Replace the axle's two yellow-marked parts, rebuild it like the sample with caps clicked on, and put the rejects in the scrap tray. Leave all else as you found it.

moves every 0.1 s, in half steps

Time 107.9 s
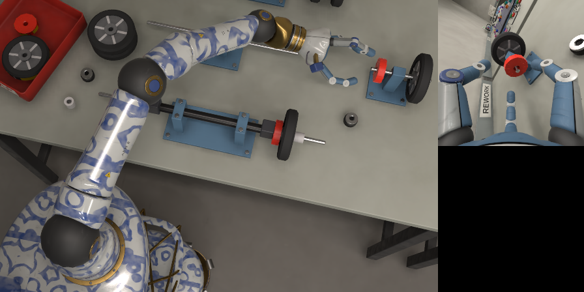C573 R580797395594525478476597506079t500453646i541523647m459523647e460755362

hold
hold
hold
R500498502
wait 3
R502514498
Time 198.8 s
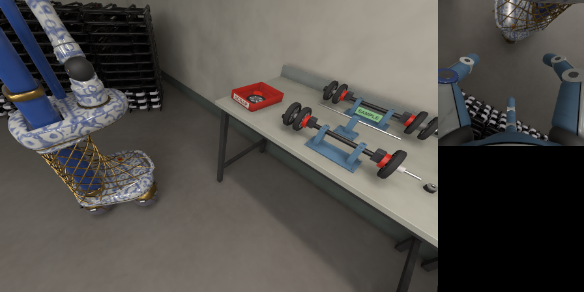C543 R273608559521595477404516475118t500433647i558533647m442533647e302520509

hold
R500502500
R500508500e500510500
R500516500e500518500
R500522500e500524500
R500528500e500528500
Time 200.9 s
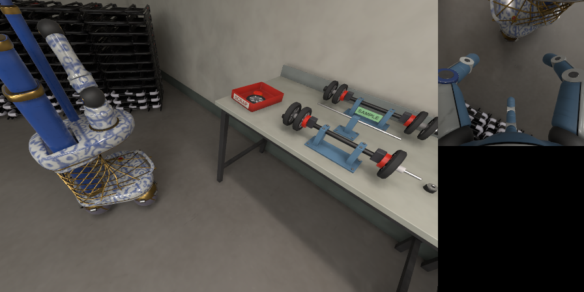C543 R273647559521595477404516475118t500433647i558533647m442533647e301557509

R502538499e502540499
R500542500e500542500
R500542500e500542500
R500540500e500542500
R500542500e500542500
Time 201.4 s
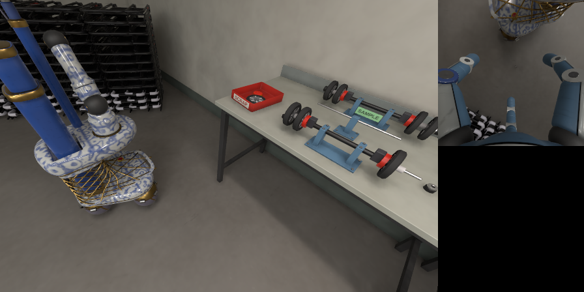C543 R273658559521595477404516475118t500433647i558533647m442533647e301568509

R500542500e500542500
R500540500e500542500
R500538500e502542499
R500540500e500542500
R500540500e500542500
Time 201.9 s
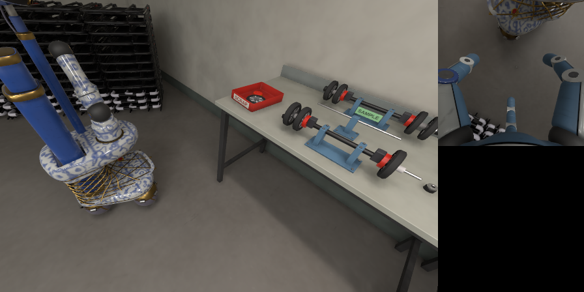C543 R273670559521595477404516475118t500433647i558533647m442533647e301579509

R500542500e500542500
R500544500e500542500
R502542499e500542500
R500540500e500542500
R500540500e500542500
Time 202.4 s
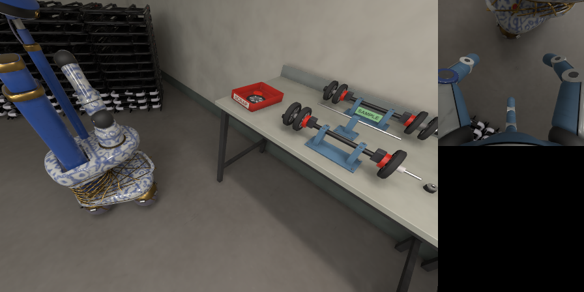C543 R273682559521595477404516475118t500433647i558533647m442533647e301591509

R500544500e500542500
R502542499e500540500
R500538500e500540500
R500538500e500540500
R500538500e500540500
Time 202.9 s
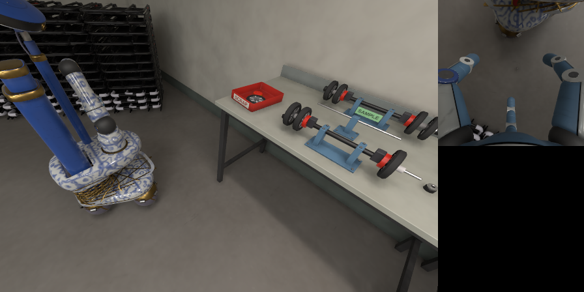C543 R273692559521595477404516475118t500433647i558533647m442533647e301602509

R500540500e500540500
R500540500e500540500
R500538500e500540500
R500538500e502540499
R500534500e502540499
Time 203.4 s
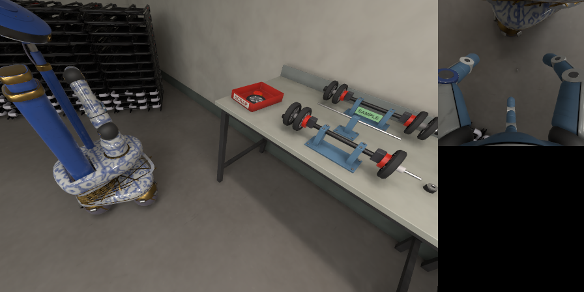C543 R273703559521595477404516475118t500433647i558533647m442533647e301613509

R500528500e503538498
R500522500e502528499
R502516499e500518500
R502510499e500508500
R500504500
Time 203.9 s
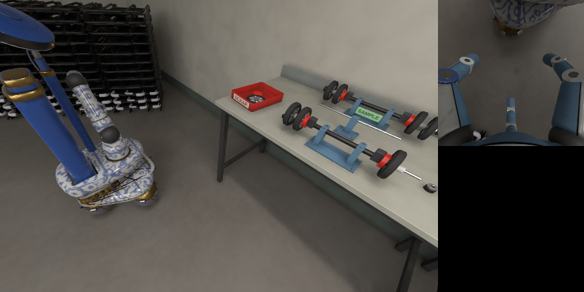C543 R273708559521595477404516475118t500433647i558533647m442533647e302620509

hold
hold
R492520503t500503500i498499500m501499500
R484540505t500508500i494496500m506496500
R473564508501500502500t500513500i489494500m510494500
R464584512505500504500t500510500i489494500m510494500
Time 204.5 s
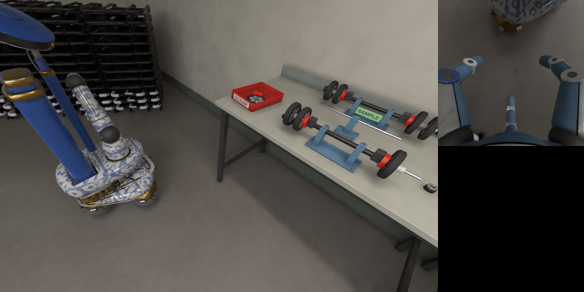C543 R270716560521595478404515475106t500440647i553530647m447530647e298623512

R460596513506500505500t500506500i489494500m511494500
R461598512508500507500t500503500i489494500m511494500e461542522
R463600510508500507500t500503500i490494500m511494500e460544520
R464602509508500507500t500506500i490494500m510494500e464548522
R467600510509500508500t500508500i490494500m510494500e468548521
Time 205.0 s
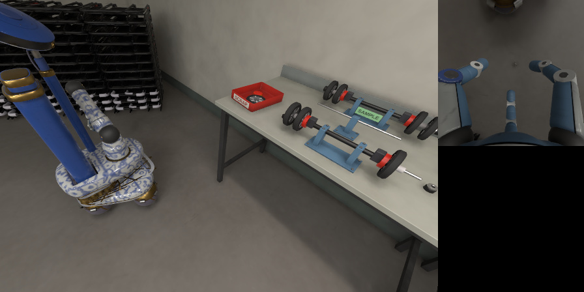C543 R259746563516597483404512476074t500450647i537521647m463521647e288635519

R467602510509500508500t500510500i491495500m509495500e468552521
R469602508509500508500t500512500i496498500m505498500e471554522
R472602509509500508500t500512500i496498500m504498500e473556520
R474604509510502510500t500502499i496498499m504498499e474560519
R478604507510502510500t500504499i490494498m509494498
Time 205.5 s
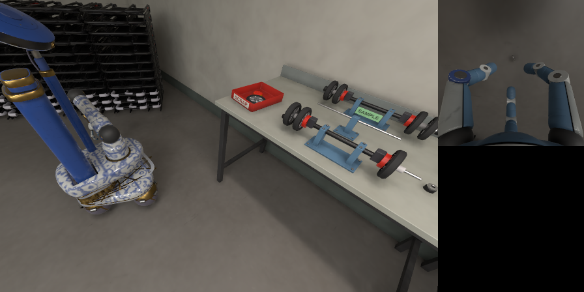C543 R252771565510599489403508477054t500464647i529517647m471517647e280652525

R480604507509500508500t500503500i499500500m500499500
R482606506509500508500t500506499i497498499m503498499
R485606504510500510500t500500501i504502501m496502501
R487606502510500510500t500501501
R490604503509500508500t500500501m497502501
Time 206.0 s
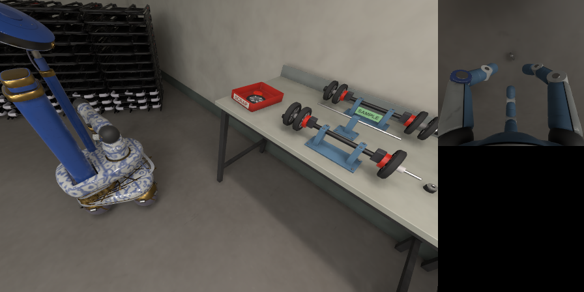C543 R247803566503600497403502477049t500466647i527516646m472516646e275672530

R494598502508500507500
R497574502e493562500
R498550501
R498526501
hold
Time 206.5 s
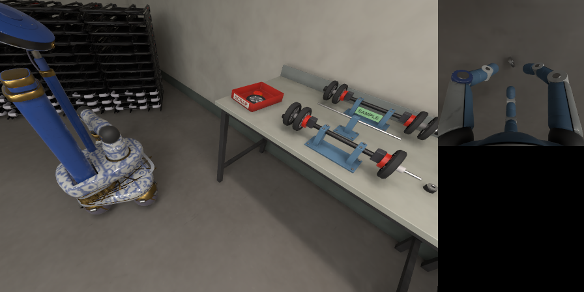C543 R246818567500600500403500477050t500467647i528516646m471516647e274687531

hold
hold
hold
R503516508
R505536516
R506552518
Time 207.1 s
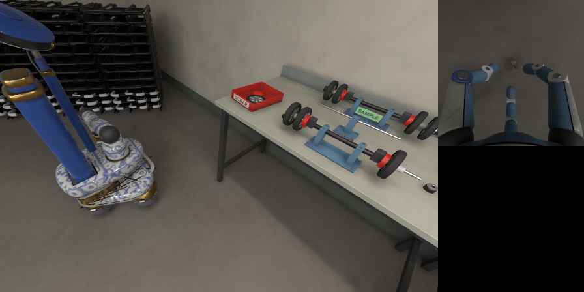C543 R247823569500600499403500477050t500467647i528516646m471516647e275691532

R504556515
R503546510
R502530506
R503516508
R504506512
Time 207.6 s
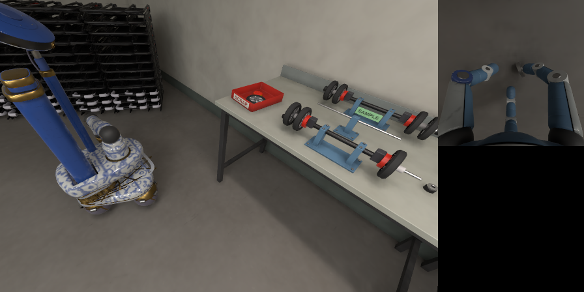C543 R248832572500600499403500477050t500467647i528516646m471516647e277703533

R505500516
R505498514
R503488508
R499480498
R496478488
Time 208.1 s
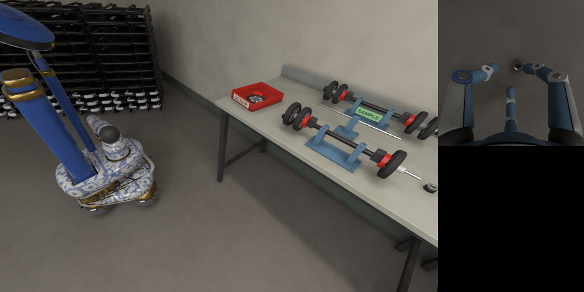C543 R248829573500600500403500477050t500467647i528516646m471516647e278702534

R494482479
R494490485
hold
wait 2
Rt500498501i503502501m498501501
Rt500486503i513507503m488507503
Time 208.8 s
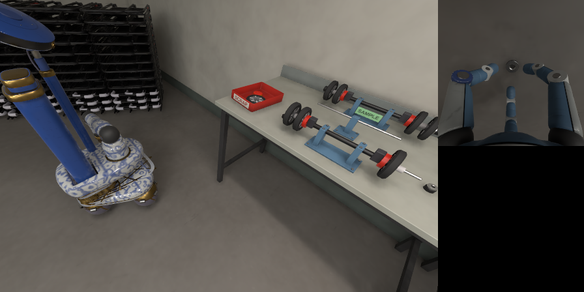C543 R247827571500600500403500477050t500467647i528516646m471516647e276698533

Rt500469504i528516504m473516504
Rt500459500i533519501m467519501
Rt500467497i531518497m469518497
Rm480512496
Rt500491498i510506497m489506497
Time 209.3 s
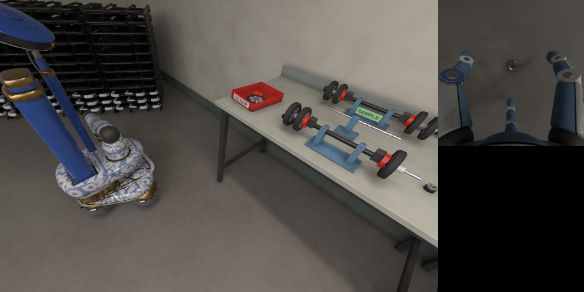C543 R247827571500600500403500477133t500424648i564537649m436537649e276698533

Rt500495499
hold
Rt500498499
R500502500t500509500i496498500m505498500
R499506498t500513500i491495500m510495500
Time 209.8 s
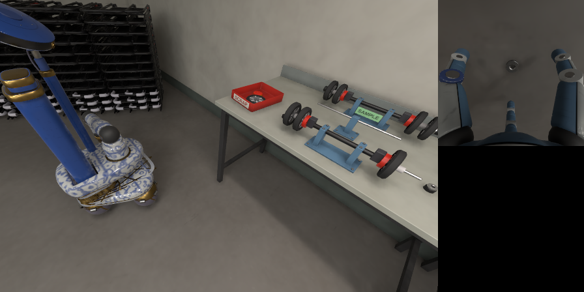C543 R247827571500600500403500477142t500417647i570540647m429541647e276699533

R500510497t500512500i490495500
R500510497t500509499i491495499m508495499
R500510497t500506499i491495499m508495499
R499510498t500505500i491495500m509495500
R499508498t500505500i490494500m509494500
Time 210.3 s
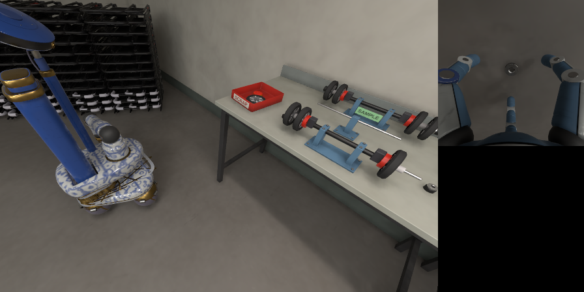C543 R247830570500600500403500477112t500435646i554532647m445532647e277701533

Rt500506500i490494500m510494500
Rt500507500i490494500m510494500
R500500500t500508500i490494500m510495500
Rt500508500i490494497m510494498
Rt500508500i490494493m510494494
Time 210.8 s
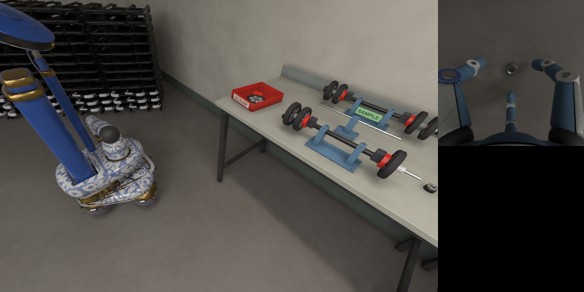C543 R247831570500600500403500477083t500445647i540523646m459524647e277702533

Rt500508500i490494489m510494490
Rt500509500i489494489m511494488
Rt500511494i492495492m509495491
Rt500512490i497498496m504498495
Rt500511487i498499498m503498498
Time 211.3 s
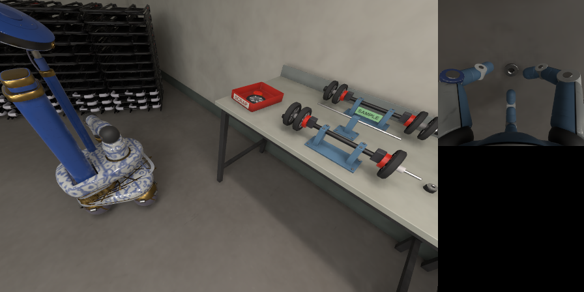C543 R247831570500600500403500477053t500458644i526515633m473515634e277702533

Rt500511491m501499499
Rt500505500i496498498m504498498
Rt500495506i499499500m501500500
Rt500497502
Rt500502496
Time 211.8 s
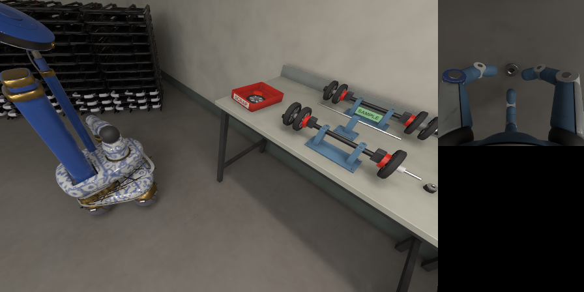C543 R247831570500600500403500477045t500465639i524514632m476514632e277702533

Rt500506494
R500504500t500503497i497498499m503498499
R500512500t500498499i501500500m499500500
R500518500t500501499m499500500
R498518501501500502500
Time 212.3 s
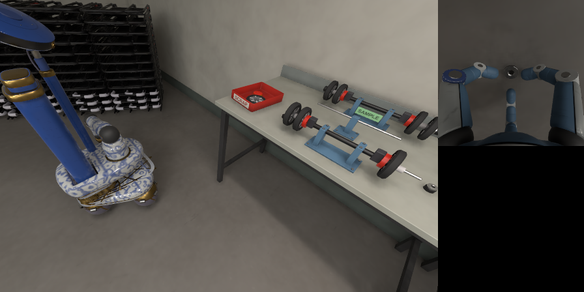C543 R247833570500600500403500477042t500468633i524513632m476514632e277705533

R500518500
R500516500
R500518500t500501500
R500518500
R500512500
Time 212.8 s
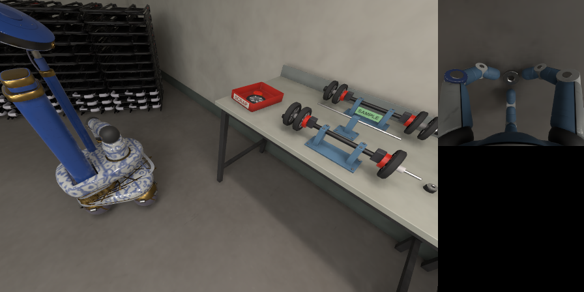C543 R247838570500600500403500477042t500471632i525514632m475514632e278710532

hold
hold
hold
hold
R500502500
R497504500
